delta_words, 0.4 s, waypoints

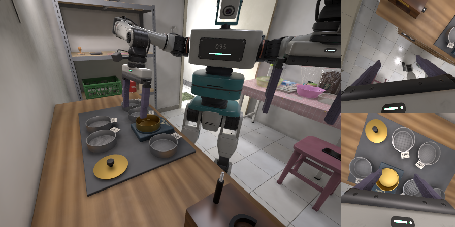R -141 272 558, -12 99 -11, -70 0 72, 116. L 328 173 353, 0 100 0, -93 0 37, 128. Base. Camera 384, 1 46 89, 100 -2 0

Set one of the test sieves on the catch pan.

R left 90 down 20 away 10 tipnear 2 cw 12 tipleft 3 L down 1 B500500500
